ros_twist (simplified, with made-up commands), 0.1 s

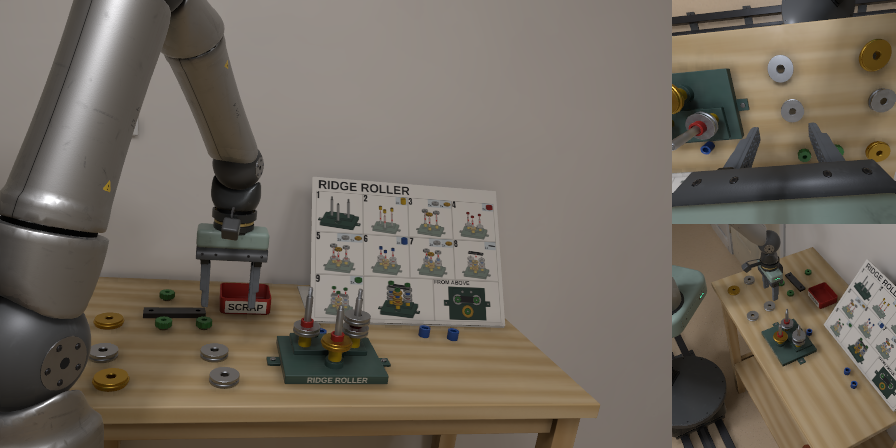R 439 126 944, 0 0 -100, -72 69 0, 64. Base. Camera -213 -494 1319, 81 53 -25, 57 -81 12

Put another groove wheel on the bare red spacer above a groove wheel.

twist: {linear: {x: -0.037, y: 0.033, z: -0.150}, angular: {x: 0.00, y: 0.00, z: 0.00}}
gripper: {position: 0.064}
cmd_vel: {linear: {x: 0.000, y: 0.000}, angular: {z: 0.00}}
